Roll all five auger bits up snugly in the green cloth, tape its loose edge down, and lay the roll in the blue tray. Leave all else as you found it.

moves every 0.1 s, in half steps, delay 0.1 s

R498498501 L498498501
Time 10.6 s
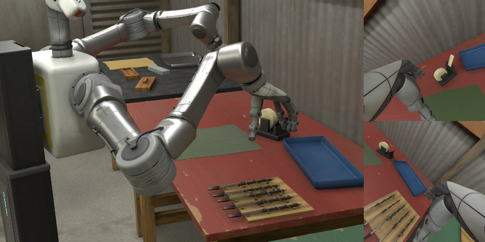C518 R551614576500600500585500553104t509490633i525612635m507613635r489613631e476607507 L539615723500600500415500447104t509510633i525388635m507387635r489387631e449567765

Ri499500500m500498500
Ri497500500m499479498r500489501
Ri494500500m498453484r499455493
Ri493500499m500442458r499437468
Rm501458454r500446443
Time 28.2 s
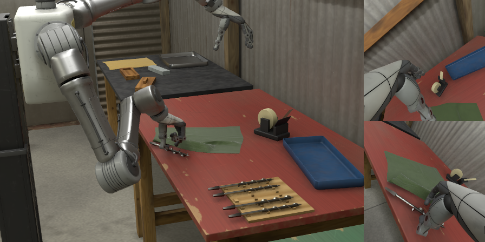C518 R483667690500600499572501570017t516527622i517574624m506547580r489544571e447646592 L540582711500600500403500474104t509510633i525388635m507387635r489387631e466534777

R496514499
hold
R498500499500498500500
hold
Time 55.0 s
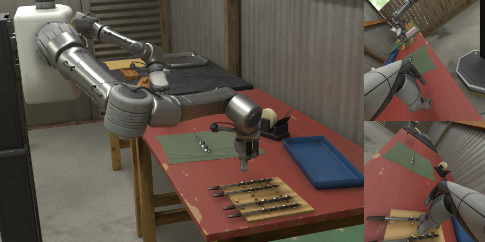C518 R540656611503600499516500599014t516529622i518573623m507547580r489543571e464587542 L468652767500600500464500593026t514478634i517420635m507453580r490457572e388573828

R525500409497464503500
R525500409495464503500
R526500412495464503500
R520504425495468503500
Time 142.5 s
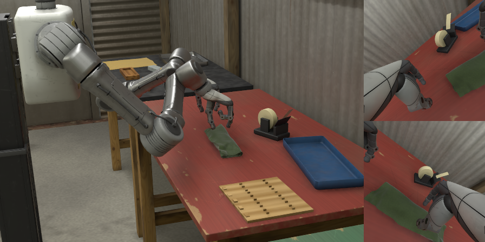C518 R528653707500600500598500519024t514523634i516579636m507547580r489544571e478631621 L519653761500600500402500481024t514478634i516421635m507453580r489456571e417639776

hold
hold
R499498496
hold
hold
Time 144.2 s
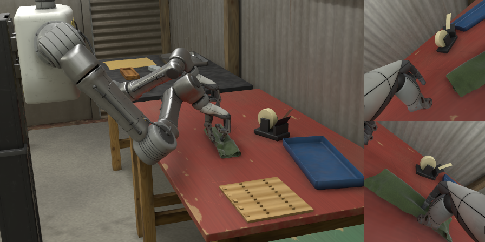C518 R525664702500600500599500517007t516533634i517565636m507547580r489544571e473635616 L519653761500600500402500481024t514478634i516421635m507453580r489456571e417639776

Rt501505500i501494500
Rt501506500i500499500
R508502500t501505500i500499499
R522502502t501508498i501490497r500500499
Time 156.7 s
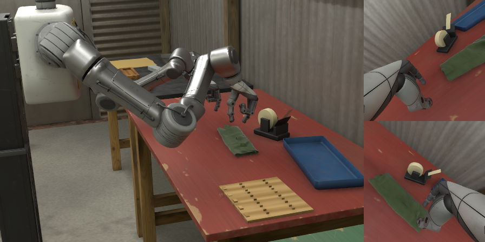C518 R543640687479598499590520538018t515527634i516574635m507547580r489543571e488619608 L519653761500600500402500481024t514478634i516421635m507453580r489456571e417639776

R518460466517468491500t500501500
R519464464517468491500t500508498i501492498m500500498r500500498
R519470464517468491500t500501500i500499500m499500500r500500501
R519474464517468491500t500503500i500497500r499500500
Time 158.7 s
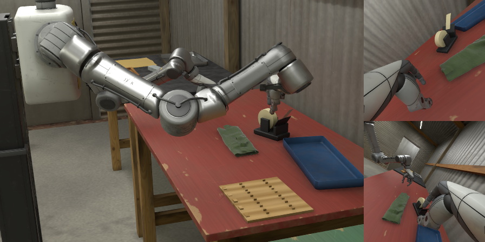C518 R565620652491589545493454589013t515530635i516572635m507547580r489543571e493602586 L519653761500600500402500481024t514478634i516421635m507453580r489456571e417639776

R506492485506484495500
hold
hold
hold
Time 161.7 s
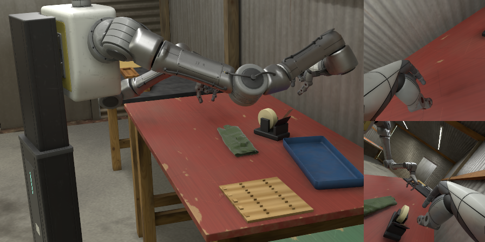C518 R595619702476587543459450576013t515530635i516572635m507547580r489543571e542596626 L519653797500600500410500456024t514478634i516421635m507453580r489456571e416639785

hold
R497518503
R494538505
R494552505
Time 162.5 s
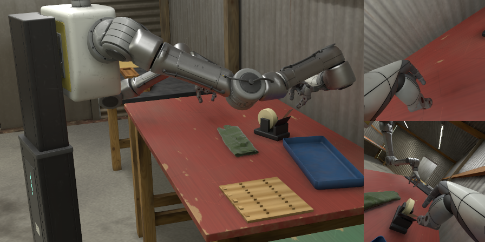C518 R594632703476587544459450576013t515530635i516572635m507547580r489543571e540600629 L519653797500600500410500456024t514478634i516421635m507453580r489456571e416639784

hold
hold
R496496499500500500500
R496500499
R491508502
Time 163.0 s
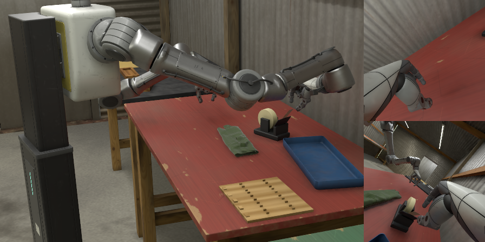C518 R594634703476587544459450576013t515530635i516572635m507547580r489543571e540601630 L519653797500600500410500456024t514478634i516421635m507453580r489456571e416639784

R486518504
R486522506
R485520510
R486518513
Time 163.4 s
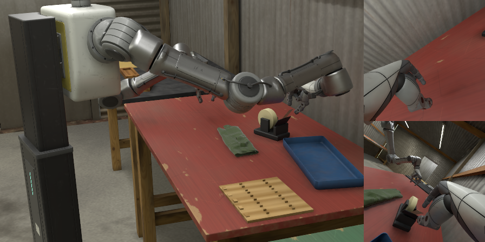C518 R593638704476587544459450576013t515530635i516572635m507547580r489543571e539603630 L519653797500600500410500456024t514478634i516421635m507453580r489456571e416639784

R488514511
R492506506
hold
R496498499
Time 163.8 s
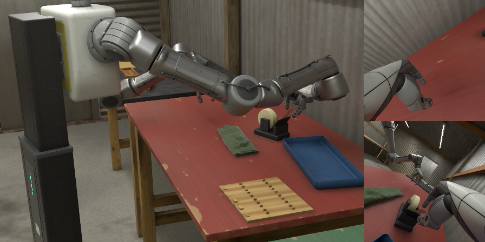C518 R591641706476587544459450576013t515530635i516572635m507547580r489543571e538605631 L519653797500600500410500456024t514478634i516421635m507453580r489456571e416639784

hold
Rt500503500i500498500
Rt501506500i500495500
Rt501506500
Rt501506500i501495500
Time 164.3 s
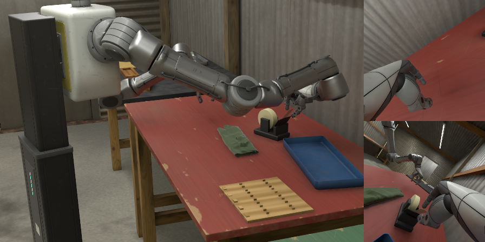C518 R591641706476587544459450576008t516534635i516569635m507547580r489543571e538605631 L519653797500600500410500456024t514478634i516421635m507453580r489456571e416639784

Rt501505500i501495500
Rt501505500i501495500
Rt501505500i500495500
Rt501505500i500495500
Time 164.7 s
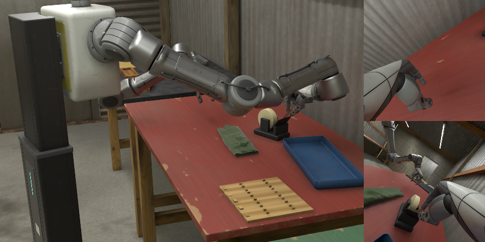C518 R591641706476587544459450576000t517540635i517563636m507547580r489543571e538605631 L519653797500600500410500456024t514478634i516421635m507453580r489456571e416639784

Rt501505500i500495500
Ri501495500
R496496501t501505500i501494499
R490492505t501506500i501493499
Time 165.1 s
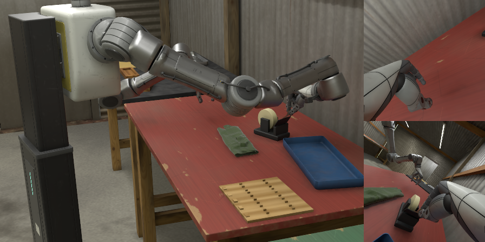C518 R591641706476587544459450576000t517544635i518559636m507547580r489543571e538605631 L519653797500600500410500456024t514478634i516421635m507453580r489456571e416639784

R486486513i501495498
R485482514t501510497i501489497m500500499r500500499
R485480514t502518494i503483494m500500497r500500497
R485478514t503523491i504478491m500500496
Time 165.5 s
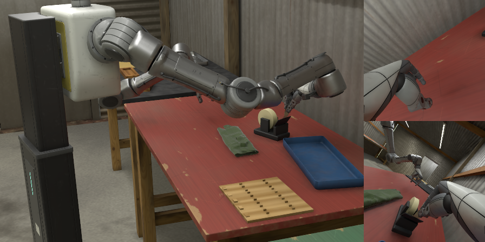C518 R589639708476587544459450576000t517544636i518558636m507547579r489543571e537606630 L519653797500600500410500456024t514478634i516421635m507453580r489456571e416639784

R486470513t503523491r500500497
R490460505t503522491m500500497r500500497
R496458501t503522491m500500497r500500497
R502452494t503522491m500500497r500500497
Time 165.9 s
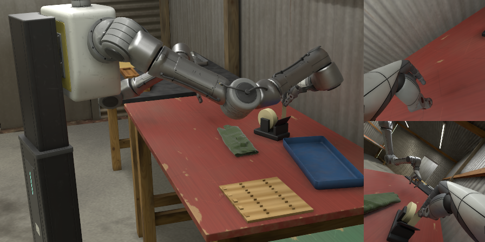C518 R587633710476587544459450576000t517544636i518557636m507547575r489543567e537607629 L519653797500600500410500456024t514478634i516421635m507453580r489456571e416639785

R505450489t503522492m500500497r500501497
R508456488t503522492m500500497r500501497
R508464488t503522492m500500497r500501497e513474498
R503478490t502521492m500500497r500501498
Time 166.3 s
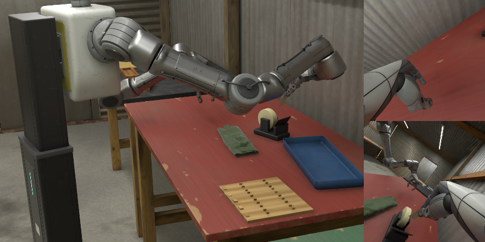C518 R589624709476587544459450576000t518545635i517558636m507547571r489544563e539603628 L519653797500600500410500456024t514478634i516421635m507453580r489456571e416639785

Rt502521492m500501498
Rt502521492m500501498r500501499
Rt502521492m500501499r499501499
Rt502521492m500501499
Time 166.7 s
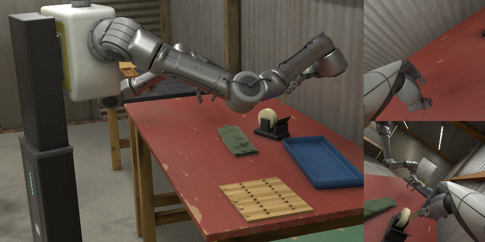C518 R589622708476587544459450576000t518546635i517559637m507548568r489546561e540601626 L519653797500600500410500456024t514478634i516421635m507453580r489456571e416639785

Rt502521492
Rt502521492r500501500
Rt502520492
Rt502520492
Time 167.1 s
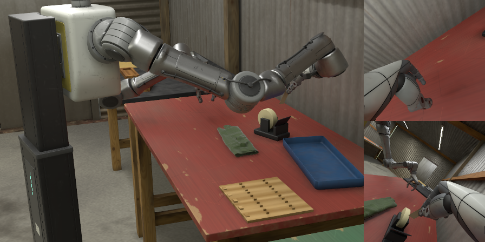C518 R589622708476587544459450576000t518546635i517559637m507549568r489547560e540602626 L519653797500600500410500456024t514478634i516421635m507453580r489456571e416639785

Rt502520492
Rt502520492
Rt502520492
Rt502520493
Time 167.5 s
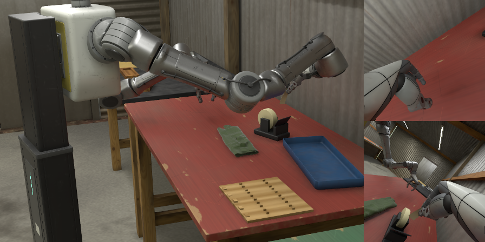C518 R589622708476587544459450576000t518547635i517560637m507549568r489547560e540602626 L519653797500600500410500456024t514478634i516421635m507453580r489456571e416639785

Rt502520492
Rt502520492
Rt502520492
Rt502520493
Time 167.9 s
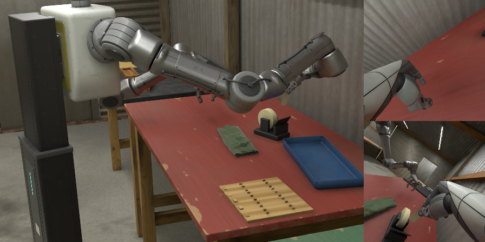C518 R589622708476587544459450576000t518547635i517560637m507549568r489547560e540602626 L519653797500600500410500456024t514478634i516421635m507453580r489456571e416639785

Rt502520493
R494498500500506500500t502520492 Lt500503500i500497500
R485498500498520499500t502519492 Lt499507500i500493500
R477498500498532499500t502519492 Lt499510500i500490500
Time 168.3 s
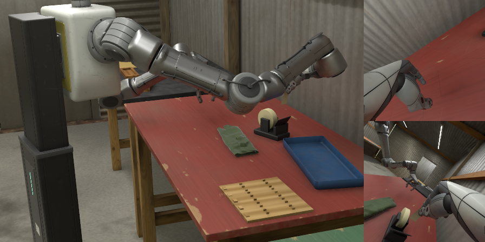C518 R589622708478587545461450578000t518547635i517560637m507549568r489547560e539602626 L519653797500600500410500456026t514479634i516420635m507453580r489456571e416639785

R471496498498536499500t502519492 Lt498511500i500489500
R471498498498536499500t502520492 Lt498511500i500489500
R473498500498538499500t502520492 Lt498511500i500489500
R472500502500538500500t502520492 Lt498511500i500489500
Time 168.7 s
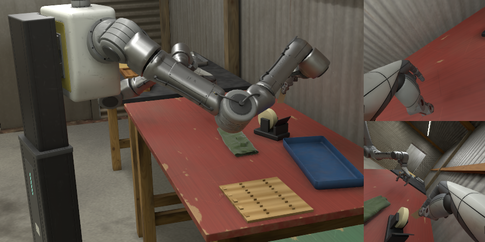C518 R584622708490588546483452586000t518546635i517560637m507549568r489547560e532612613 L519653797500600500410500456047t512492634i516406635m507453580r489456571e416639785

R472500502500536500500t502520492 Lt498511499i500489500
R473498500498536499500t502520492 Li500493500
R471498500498536499500t502520492
R468500501498536499500t502520492
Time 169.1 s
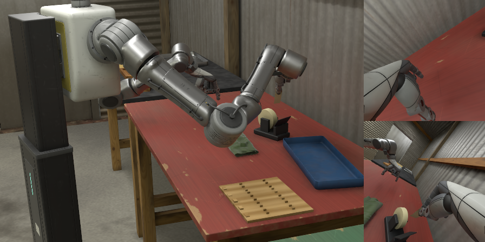C518 R580622708503589546507454588000t518546635i517559637m507549568r489547560e524619603 L519653797500600500410500456065t510504634i516393635m507453580r489456571e416639785

R468500503499536498500t502520492
R468500503499538498500t502520492
R467502505500538500500t502520492
R468502503498536499500t502520493
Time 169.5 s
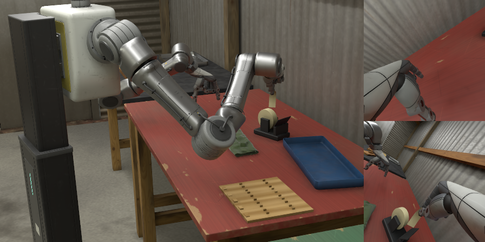C518 R574622708516589543530454584000t518546635i517560637m507549568r489547560e515627601 L519653797500600500410500456065t510505633i516393635m507453580r489456571e416639785

R468502503496536499500t502520493
R466504502496538499500t502520493
R466504502498538499500t502520492
R463504504498538499500t502520492
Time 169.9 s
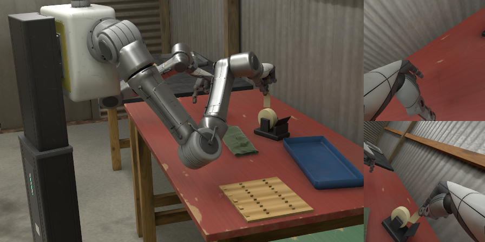C518 R568623708527589536552455573000t518547635i517560637m507549568r489547560e506638609 L519653797500600500410500456065t510505633i516393635m507453580r489456571e416639785

R465504504496538499500t502520492
R465504504496536501500t502520492
R463506504496536501500t502519492
R463506504496536501500t502519492
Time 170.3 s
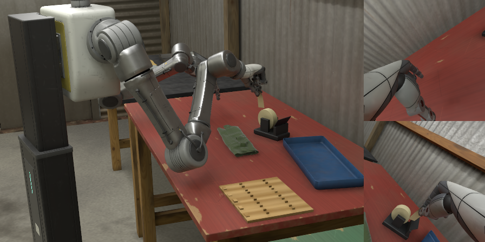C518 R561623709535590527569456557000t518547635i517560637m507549568r489547560e496646621 L519653797500600500410500456065t510505633i516393635m507453580r489456571e416639785

R463506504494538500500t502520492
R465506504494538500500t502520492 L499498498
R465506504496536499500t502520493e484504545 L499498496
R465508504496536501500t502520492e502496530 L502498492500502500500
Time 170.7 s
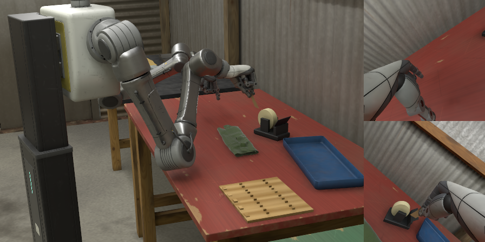C518 R554625709541590515582457537000t518546635i517559637m507549568r489547560e487651634 L519653797500600500410500456065t510505633i516393635m507453580r489456571e416639785

R466512502496536501500t502520492e511492526 L505498485500504500500
R468518503496536501500t502520492e504496530 L510498472500506500500
R470528504496534501500t502520492e488502532 L516498455500510500500
R476536503496526501500t502520492 L524498438500516500500
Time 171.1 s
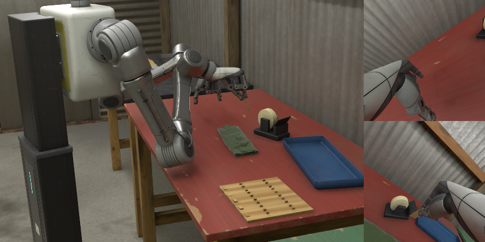C518 R547628709544590502589457514000t518547635i517559637m507549568r489547560e487650640 L521653793499600500409500459065t510505633i516393635m507453580r489456571e418639784

R485544502498516501500t502520492 L533498416500522500500
R492548498t502520492 L537498403501524498500
R497550497t502520492 L538498401501524498500
R499544496t502520492 L534498414498522499500
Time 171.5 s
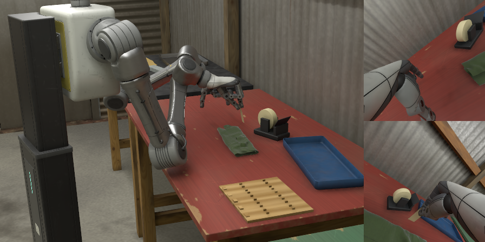C518 R544637709543590497590457506000t518547635i517559637m507549568r489547560e481652641 L528653775500600501403500474065t510505633i516393636m507453580r489456571e424640779

R501532498t502520492 L526498435498518499500
R500518500t502520492e501500488 L514498460498510499500
R498506499t502520492 L505498483498504499500
Rt502520492
